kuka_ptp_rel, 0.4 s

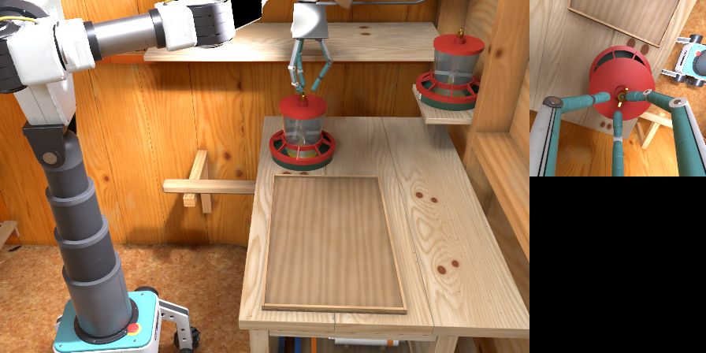R joints 94 -9 -92 56 95 -90 -98, 638 172 215, -1 0 -100, -96 28 1, 29, tips 0 -21 200, 18 11 200, -18 10 200. Torso joints 451. Base. Camera 449 -1154 840, 4 82 -57, 100 -7 -2

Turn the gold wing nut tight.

PTP_REL {A1 -1.80, A2 -0.40, A3 2.11, A4 -0.81, A5 -2.68, A6 -1.19, A7 -40.97}
GRIP(28.7)
